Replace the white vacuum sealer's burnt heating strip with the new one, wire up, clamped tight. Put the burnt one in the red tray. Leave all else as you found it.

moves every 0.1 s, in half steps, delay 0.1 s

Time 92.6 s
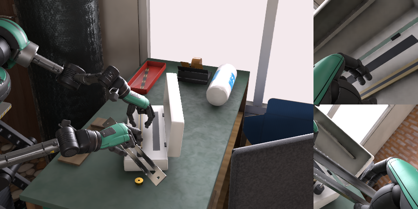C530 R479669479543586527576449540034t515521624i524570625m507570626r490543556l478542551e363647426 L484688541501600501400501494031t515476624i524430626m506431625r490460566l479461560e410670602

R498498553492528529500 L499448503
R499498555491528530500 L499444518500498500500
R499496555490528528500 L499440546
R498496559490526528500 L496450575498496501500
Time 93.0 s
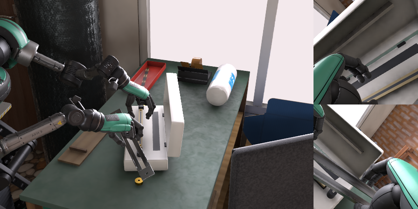C530 R478670490528595514591469527034t515521624i524570625m507570626r490543556l478542551e373645432 L484677543501600501400501493041t515481624i524425626m506425625r490460566l479461560e412666604

R497500566491526530500 L494470597499496503500
R496504580491526530500e574482565 L495488608501496502500
R495508593490526528500e577480577 L496494612500496500500
R492512603490520523500e571486583 L494494613500494500500
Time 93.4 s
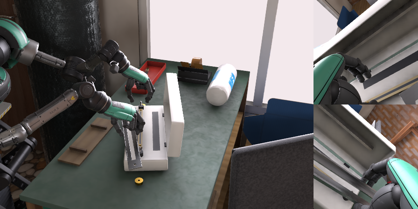C530 R477671504510599505599489510034t515521624i524570625m507570626r490543556l478542551e388642444 L483672562501600501400501491041t515481624i524425626m506425625r490460566l479461560e409668617

R491518610493514516500e560496583 L493496611501494502500
R490518608497508508500e547500578 L494492606501496502500e472496570
R488520602e535504570 L494494597499496503500e470494564
R489516589e526504558 L495494584500496500500
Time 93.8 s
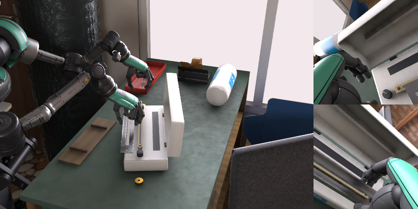C530 R475674523500600500600500501034t516522624i524570626m507570626r490543556l478542551e397642457 L482671582500600500401500488041t515481624i524425626m506425625r490460566l479461560e404668628

R492514570 L495496567500496500500
R495508545 L496498543
R498502520 L499498520
hold
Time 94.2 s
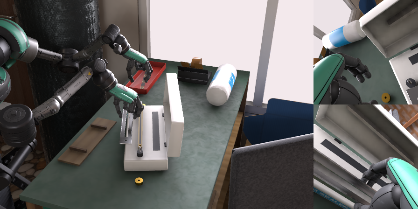C530 R473678538500600500600500501034t516522624i524570626m507570626r490543556l478542551e401643468 L481670597500600500401500485041t515481624i524425626m506425625r490460566l479461560e400667637

hold
hold
hold
R516500502
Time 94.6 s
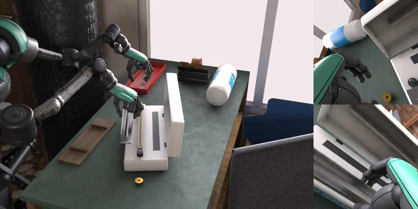C530 R473678538500600500600500501034t516522624i524570626m507570626r490543556l478542551e401643468 L481670597500600500401500485041t515481624i524425626m506425625r490460566l479461560e400667637

R533504502
R546506503497498499500
R549508504
R538514502497500499500
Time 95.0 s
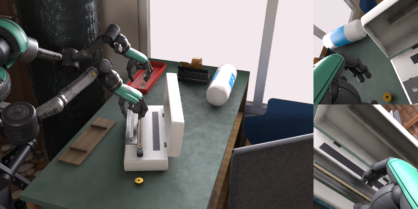C530 R479679539500600500600500502034t516522624i524570626m507570626r490543556l478542551e402643471 L481670597500600500401500485041t515481624i524425626m506425625r490460566l479461560e400667637

R520518502497500499500
R507512501
Rt503536486i498483495
R499498498499500498500
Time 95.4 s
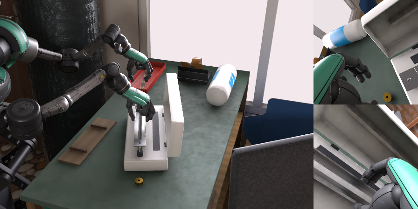C530 R485682539500600498600500502034t516522624i524570626m507570626r490543556l478542551e403643476 L481670597500600500401500485041t515481624i524425626m506425625r490460566l479461560e400667637

hold
R498498501
hold
hold
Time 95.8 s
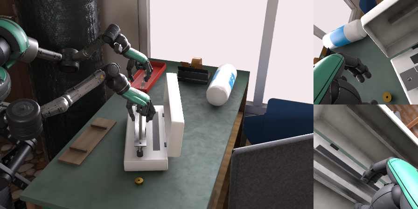C530 R485683539501600498600499502034t515522624i524571626m507571626r490543556l478542551e403643476 L481670597500600500401500485041t515481624i524425626m506425625r490460566l479461560e400667637

hold
R497498499499502503500
R497500499497502503500
R498500501
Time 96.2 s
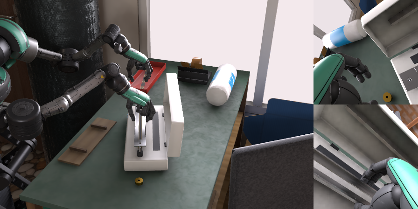C530 R485683539500600497600500502034t515522624i524571626m507571626r490543556l478542551e403643476 L481670597500600500401500485041t515481624i524425626m506425625r490460566l479461560e400667637

R498502501497500499500t503535487m499483493
hold
R500502500
R500502500
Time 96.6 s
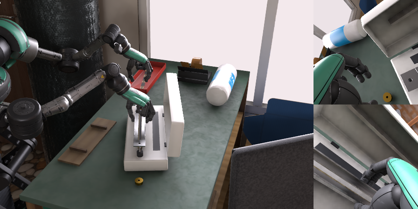C530 R484684539500600496600500501034t515522624i524571626m506571626r490543556l478542551e403643477 L481670597500600500401500485041t515481624i524425626m506425625r490460566l479461560e400667637

R498504501
R497502499
R499502498502500499500
R500502500503500501500
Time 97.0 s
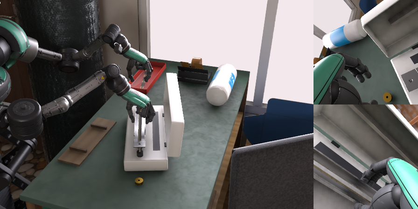C530 R484685539500600496600500501034t515522624i524571626m506571626r490543556l478542551e403644476 L481670597500600500401500485041t515481624i524425626m506425625r490460566l479461560e400667637

R500502500503498501500
R501500502
R500500500502500499500
R497500499
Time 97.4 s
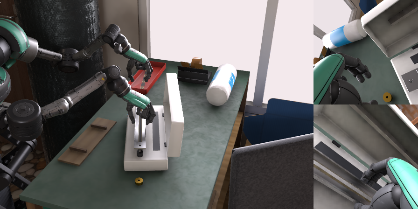C530 R485685539500600497600500502034t515522624i524571626m506571626r490543556l478542551e403644476 L481670597500600500401500485041t515481624i524425626m506425625r490460566l479461560e400667637

R496500500502502499500
R496498500502502499500
R497498499
R500500500503500501500
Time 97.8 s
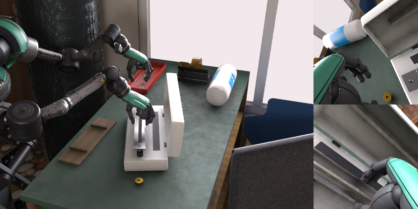C530 R484686539500600498600500501034t515522624i524571626m506571626r490543556l478542551e403645476 L481670597500600500401500485041t515481624i524425626m506425625r490460566l479461560e400667637

hold
hold
hold
R499502498501498497500
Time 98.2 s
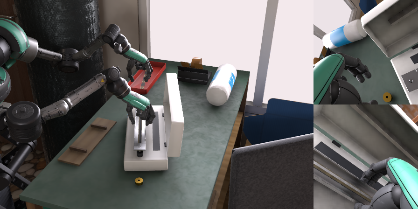C530 R484686539500600499600500501034t515522624i524571626m506571625r490543556l478542551e403645476 L481670597500600500401500485041t515481624i524425626m506425625r490460566l479461560e400667637

R499506498
R499510498501500497500
R500510500
R500510500e500498500
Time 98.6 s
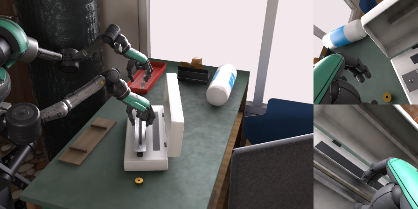C530 R485688539501600500600499501034t515522624i524571626m506571625r490543556l478542551e402646475 L481670597500600500401500485041t515481624i524425626m506425625r490460566l479461560e400667637

R500506500
R500504500
R497506499
hold
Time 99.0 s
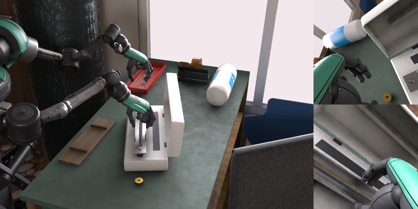C530 R485690539501600500600499501034t515522624i524571626m506571625r490543556l478542551e402646475 L481670597500600500401500485041t515481624i524425626m506425625r490460566l479461560e399667637

hold
R500502500
hold
Rt503527492i498486497m499487496
Rt501510498i499495499m500495499
Rt500499500i500501500m500501500
Rt500499500i500501500m500501500 L500498500
Rt500499500i500502500m500502500
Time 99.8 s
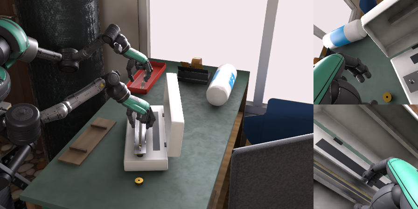C530 R485690539501600500600499501037t515520624i524572626m506572626r490543556l478542551e402647475 L481670597500600500401500485041t515481624i524425626m506425625r490460566l479461560e399667637

Rt500499500i500502500m500502500
Rt500495500i500505500m500505500r500499501l500499501
Rt500496500i500503500m500504500r500499502l501497503
Rt500499500m500501500r500498506l500499504
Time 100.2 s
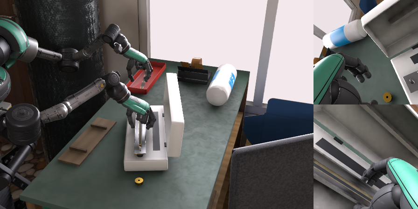C530 R485691539501600500600499501043t515518624i524575626m506575626r490543556l478542551e402647475 L481670597500600500401500485041t515481624i524425626m506425625r490460566l479461560e400667637

Rr500499504l501498504
Rr500497504l501499505
Rt500501500r500498504
R500494500l500500503
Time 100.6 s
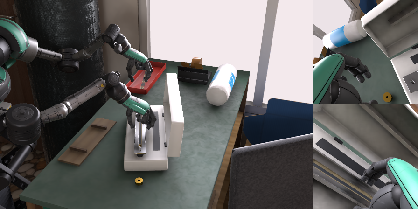C530 R485690539501600500600499501045t515517624i524577626m506576626r490541561l479539556e402647475 L481670597500600500401500485041t515481624i524425626m506425625r490460566l479461560e400667637

R500486500
R498478501t500502500i499498500m500498500r500501502l500500501 L500498500i500501500m500501500
R498470501t500508499i499495499m500495499r500501501 L500486500
R495464498499500498500t500502500i500498500m500499500r500501501 L498466501499502498500
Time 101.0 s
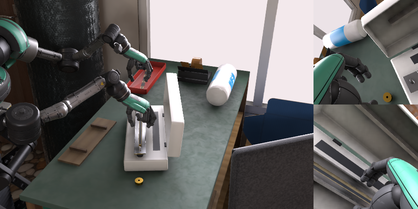C530 R485688539501600500600499501044t515517624i524576626m506576626r490540565l479539559e402646475 L481670597500600500401500485041t515481624i524425626m506425625r490460566l479461560e400667637

R478452494499502492500 L498434501501506491500
R458442491500506485500 L496406502501512482500
R441440487500508478500 L496390500501516476500
R436448487499508477500e483488449 L494394502503518475500
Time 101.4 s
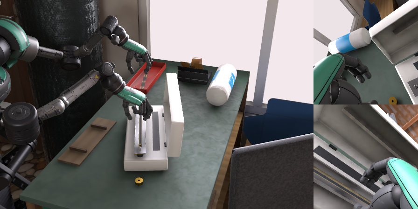C530 R481679538507600500600493499040t515520624i524574626m506574626r490540566l479539559e401644470 L482658597506600500401506489040t515481624i524426626m506426625r490460566l479461560e402664637

R449462491499508481500 L496420502502514480500
R467476494500506489500 L499450503501508487500
R486490497500502496500 L500478500
L503492501499502498500
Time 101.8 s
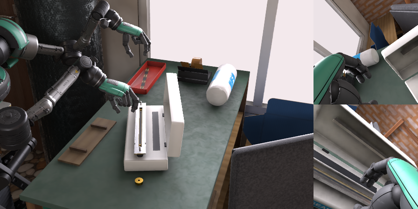C530 R470670536521598499598479494040t515520624i524574626m506574626r490540566l479539559e399642462 L481641598521598500402521499040t515481624i524426626m506426625r490460566l479461560e404658639

hold
hold
hold
Le505512485
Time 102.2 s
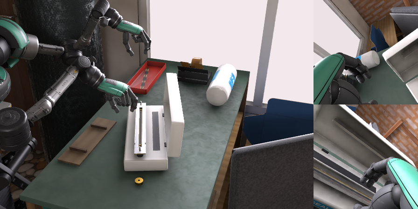C530 R471670536521598499598479494040t515520624i524574626m506574626r490540566l479539559e399642461 L482640598521598500402521500040t515481624i524426626m506426625r490460566l479461560e404659639

Le511524468
Le512530456
Le508524462
L497500499
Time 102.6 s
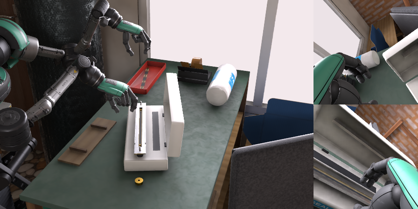C530 R471670536521598499598479494040t515520624i524574626m506574626r490540566l479539559e399642462 L482640598521598499402521500040t515481624i524426626m506426625r490460566l479461560e406664632

hold
hold
hold
hold
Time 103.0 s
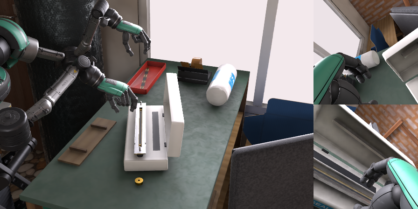C530 R471670536521598499598479494040t515520624i524574626m506574626r490540566l479539559e399642462 L481641598521598500402521500040t515481624i524426626m506426625r490460566l479461560e405664631

R502500488500502500500 L501498502501504502500
R505498474501504502500 L501498502501508502500
R510498451499506503500 L502498504501514502500
R514500427500510504500 L502500504501518502500
R518500406500512504500e473494450 L501500508502524504500
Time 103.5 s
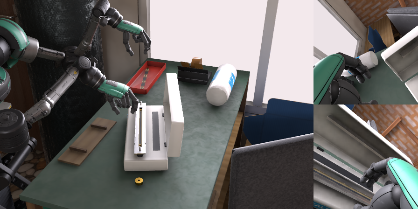C530 R472670531520598499598480492040t515520624i524574626m506574626r490540566l479539559e397642459 L481640598520598499402520505040t515481624i524426626m506426625r490460566l479461560e405664632

R520500395502514504500e469492446 L501498508500528504500
R520498390502514504500e468492448 L504498509500532504500
R519500388500514506500e468496455 L504500509500532506500
R522498390500514506500e469494461 L504500509502530506500
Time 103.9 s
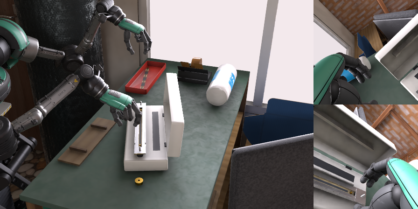C530 R475670510517599497597483483040t515520624i524574626m506574626r490540566l479539559e391641448 L482640599516599496404517524040t515481624i524426626m506426625r490460566l479461560e405663633

R521502394500514506500e471498466 L501506508502528504500
R519510410502512504500e479498476 L500524506502524504500
R515522431502510506500 L502548506502520506500
R514532455500508506500 L504574505503516507500
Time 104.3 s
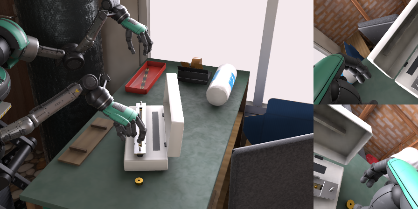C530 R480672487512599497595488473040t515520624i524574626m506574626r490540566l479539559e385641441 L482644601511599495411512544040t515481624i524426626m506426625r490460566l479461560e405663634

R515540472500506506500 L502596504503512507500
R513546484501504508500 L501610502503508507500
R514548486503504507500 L500612500505506507500
R513548488503504507500 L500612500505506507500
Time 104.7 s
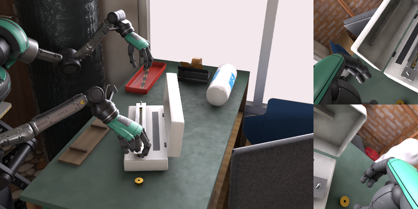C530 R482679481507600498595493469040t515520624i524574626m506574626r490540566l479539559e385643441 L483661602506600496414507551040t515481624i524426626m506426625r490460566l479461560e400669635

R512548487502504506500 L500610500504506505500
R510542487502502506500 L500600500502506506500
R509538490502502506500 L500586500502506506500
R508524493 L500562500
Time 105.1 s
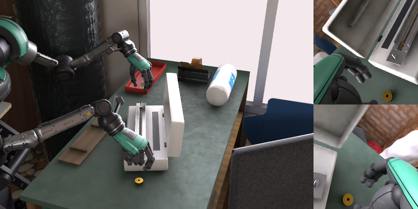C530 R485690478501600500594499467040t515520624i524574626m506574626r490540566l479539559e387647444 L483685602501600499417502556040t515481624i524426626m506426625r490460566l479461560e392678635

R505516496501502502500 L500538500503502501500
R501506497 L498516501
L498504501
hold
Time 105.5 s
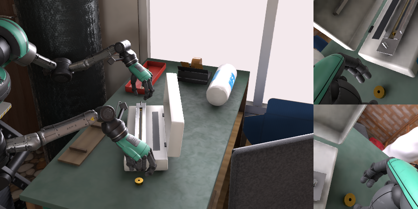C530 R486693478500600500594500466040t515520624i524574626m506574626r490540566l479539559e387647445 L483693602500600500418500557040t515481624i524426626m506426625r490460566l479461560e390679635

hold
R497516503m500499500 L502516499t500499500
R495534504 L506534498
R495546504e498510501 L506546498
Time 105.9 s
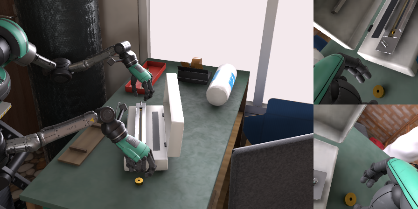C530 R485695478500600500594500466040t515520624i524574626m506574626r490540566l479539559e387648445 L483695602500600500418500557040t515481624i524426626m506426625r490460566l479461560e390679635

R496542502 L504542498
R496536502 L502534499
R498526501 L500526500
R498518501 L500518500
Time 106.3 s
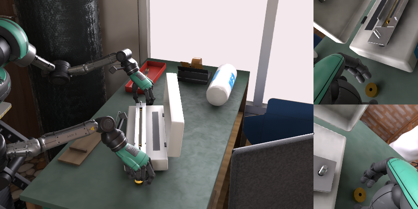C530 R485703478500600500594500466040t515520624i524574626m506574626r490540566l479539559e386650445 L484703601500600500418500557040t515481624i524426626m506426625r490460566l479461560e388682634

R500514500 L498514501
L500508500
hold
Rm500501500 L500502500m501501500
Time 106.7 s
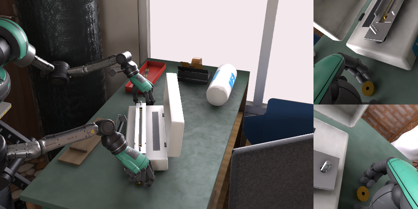C530 R485705478500600500594500466039t515520624i524574626m506573626r490540566l479539559e386651446 L484705601500600500418500557039t515481624i524426626m506426625r490460566l479461560e387682634

Li499500500
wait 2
R500500500t500503500i500496500m500497500 L500500500t500498500i500503500m500503500
Rt500505500i500494500m500495500 Lt500496500i500505500m500505500
Rm500495500 Lt500496500i500506500
Rt500504500i500494500m500495500 Lt500496500i500506500m500505500
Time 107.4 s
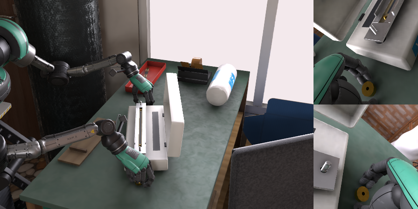C530 R485705478500600500594500466033t515523624i524570626m506570625r490540566l479539559e386651446 L484705601500600500418500557033t515478624i524429626m507430625r490460566l479461560e387682634

Rt500504500i500494500m500495500 Lt500496500i500506500m500505500
Rt500504500i500493500m500495500 Li500506500m500505500
Rt500504500i500493500m500495500 Lt500496500i500506500m500505500
Rt499500500i500497499m500495500 Lt500496500i500507499m500505500
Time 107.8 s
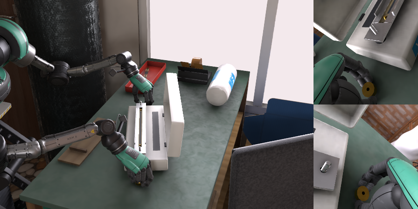C530 R485705478500600500594500466023t515527625i524564626m506564626r490540566l479539559e386651446 L484705601500600500418500557024t515474624i524435626m507436625r490460566l479461560e387682634

Rm500494500 Lt500499500i500503499m500501500
Rt501506499i499495499m500498499 Lt500493498i499504498m499503498r500500499l500500499
Rt502514497i499492499m500497498r500500498l500501498 Lt501486496i499506498m499505497r500500497l500500497
Rt502521494i498490497m500495496r500500497l501500497 Lt502481495i499508498m499507497l501500497
